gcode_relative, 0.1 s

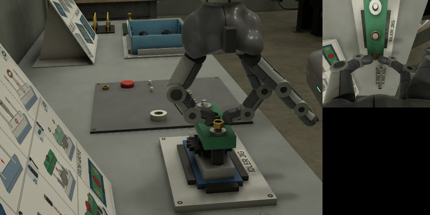R 367 361 971, 0 0 -100, -98 -17 0, 10, tips 0 -20 158, 30 124 157, 0 14 160, -30 125 157. Camera 372 994 1231, 12 -93 -35, -99 -12 -2

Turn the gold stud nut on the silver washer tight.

G91 G1 X0.4 Y0.2 Z0.4 A0.0 B0.0 C-10.9 S0.0
M100 (thumb) 0.0 1.1 0.5
M100 (index) 0.0 -2.2 1.2
M100 (middle) 0.0 -1.5 0.3
